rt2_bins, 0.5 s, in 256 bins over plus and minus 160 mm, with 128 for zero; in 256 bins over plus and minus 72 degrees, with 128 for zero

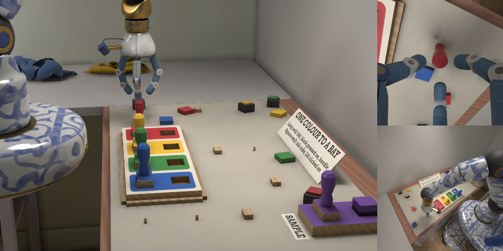R 348 344 102, 0 0 -100, 12 99 0, 40, tips 0 -28 146, 25 14 146, -24 14 147. Base. Camera 296 -1082 507, 12 94 -33, 99 -12 0

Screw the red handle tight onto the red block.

0 128 128 104 127 127 128 220 128 138 128 120 124 128 136 123 128 128 128 128
